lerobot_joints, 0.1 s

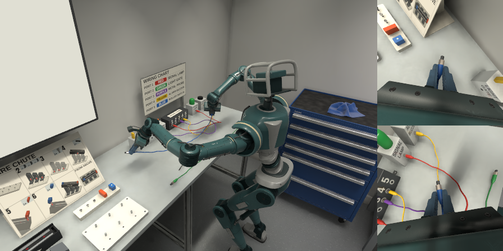R joints 122 15 -114 107 -84 96 143, 434 -113 987, 28 -48 -83, -86 -52 1, 13. L joints 108 71 -103 88 -116 75 64, 551 528 991, 44 40 -80, 68 -73 1, 13. Torso joints 329. Base. Camera -317 1163 1774, 51 -69 -52, -80 -60 0
{"right_j1.pos": 122.0, "right_j2.pos": 14.9, "right_j3.pos": -113.5, "right_j4.pos": 107.3, "right_j5.pos": -83.8, "right_j6.pos": 96.0, "right_j7.pos": 142.5, "right_grip.pos": 12, "left_j1.pos": 107.9, "left_j2.pos": 70.5, "left_j3.pos": -103.4, "left_j4.pos": 88.4, "left_j5.pos": -116.2, "left_j6.pos": 75.3, "left_j7.pos": 63.7, "left_grip.pos": 12, "t1.pos": 328.8, "forward.pos": 0.0, "left.pos": 0.0, "turn_left.pos": 0.0}

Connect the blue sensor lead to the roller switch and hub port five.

{"right_j1.pos": 123.5, "right_j2.pos": 17.0, "right_j3.pos": -112.1, "right_j4.pos": 106.8, "right_j5.pos": -86.7, "right_j6.pos": 94.5, "right_j7.pos": 131.8, "right_grip.pos": 0, "left_j1.pos": 109.4, "left_j2.pos": 70.4, "left_j3.pos": -101.1, "left_j4.pos": 93.9, "left_j5.pos": -114.4, "left_j6.pos": 77.4, "left_j7.pos": 61.1, "left_grip.pos": 0, "t1.pos": 329.0, "forward.pos": -0.1, "left.pos": 0.0, "turn_left.pos": 0.0}
